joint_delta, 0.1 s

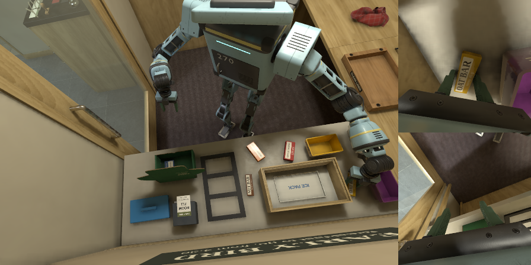R joints 37 44 -31 124 51 -101 20, 402 -246 144, 23 11 -97, -47 88 -1, 68. L joints -5 55 34 59 62 -71 -31, 241 776 19, 25 6 -97, -27 96 -1, 43. Torso joints 506. Base. Camera 733 342 1182, -26 -32 -91, -55 83 -13

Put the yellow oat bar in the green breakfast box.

L500500500500500500500488
